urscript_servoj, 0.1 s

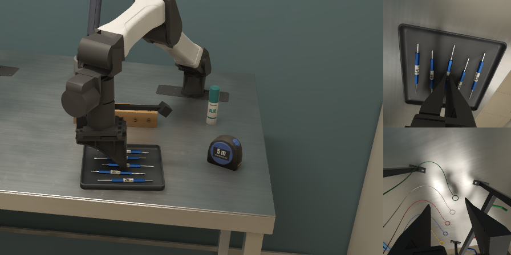R joints 1 7 97 79 92 3, 308 -299 977, -5 -3 -100, 4 100 -3, 75. L joints 19 58 43 81 93 -62, 518 194 867, -1 6 -100, 99 16 0, 7. Camera 1689 395 1531, -90 -5 -43, -10 99 9
servoj([0.0140, 0.1184, 1.6869, 1.3854, 1.6000, 0.0531]) # right
rq_move(0) # right
servoj([0.3284, 1.0049, 0.7570, 1.4075, 1.6204, -1.0808]) # left
rq_move(233) # left

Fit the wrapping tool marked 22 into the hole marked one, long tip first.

servoj([0.3294, 0.9895, 0.7483, 1.4322, 1.6204, -1.0808]) # left
rq_move(255) # left
